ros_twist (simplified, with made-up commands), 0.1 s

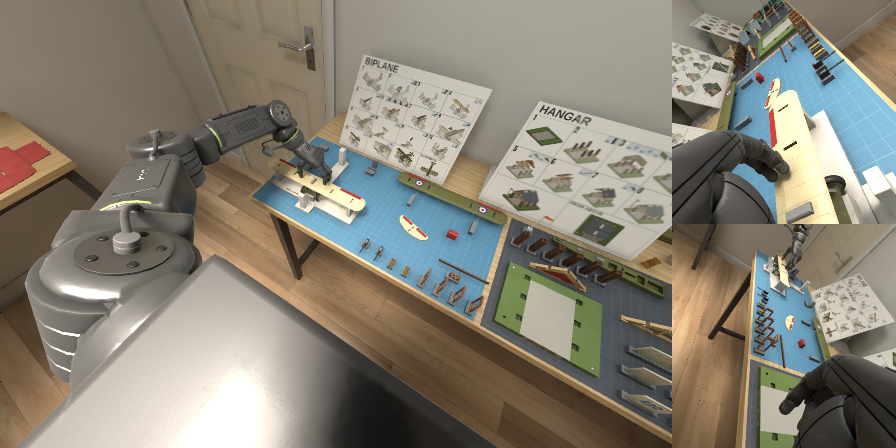R 301 -448 1043, 0 0 -100, 50 86 0, 28, tips 12 12 105, 13 67 105, 5 37 62, -9 34 55, -18 33 50. L 526 384 884, 0 0 -100, -26 97 0, 68, tips 12 0 104, 20 -79 105, 6 -82 105, -9 -34 55, -18 -32 50. Base. Head 32 56. Camera 113 38 1429, 47 30 -83, 54 -84 0

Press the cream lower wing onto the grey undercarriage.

right_twist: {linear: {x: -0.003, y: -0.002, z: 0.000}, angular: {x: 0.00, y: 0.00, z: 0.00}}
right_gripper: {position: 0.028}
right_thumb: {thumb_x: 0.000, thumb_y: 0.000, thumb_z: 0.000}
right_index: {index_x: 0.000, index_y: 0.000, index_z: 0.000}
right_middle: {middle_x: 0.000, middle_y: 0.000, middle_z: 0.000}
right_ring: {ring_x: 0.000, ring_y: 0.000, ring_z: 0.000}
right_little: {little_x: 0.000, little_y: 0.000, little_z: 0.000}
left_twist: {linear: {x: -0.004, y: 0.001, z: -0.001}, angular: {x: 0.04, y: 0.03, z: 1.15}}
left_gripper: {position: 0.069}
left_thumb: {thumb_x: 0.000, thumb_y: 0.000, thumb_z: 0.000}
left_index: {index_x: 0.000, index_y: 0.000, index_z: 0.000}
left_middle: {middle_x: -0.009, middle_y: 0.013, middle_z: -0.009}
left_ring: {ring_x: 0.000, ring_y: 0.000, ring_z: 0.000}
left_little: {little_x: 0.000, little_y: 0.000, little_z: 0.000}
cmd_vel: {linear: {x: 0.000, y: 0.000}, angular: {z: 0.00}}
head: {pan: 0.00, tilt: 0.00}
